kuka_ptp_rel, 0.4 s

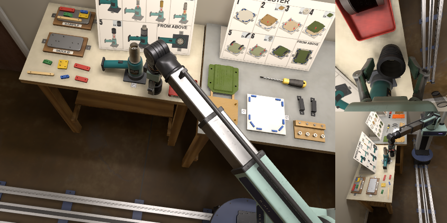R joints 44 96 166 166 0 -97 -31, 610 -550 845, -1 0 -100, 23 97 0, 80. Torso joints 493. Base. Camera 566 11 1860, -2 -40 -92, -99 -12 7

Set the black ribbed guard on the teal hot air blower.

PTP_REL {A1 0.00, A2 -0.06, A3 -0.1, A4 -0.1, A5 0.00, A6 0.06, A7 0.00}
GRIP(40.2)
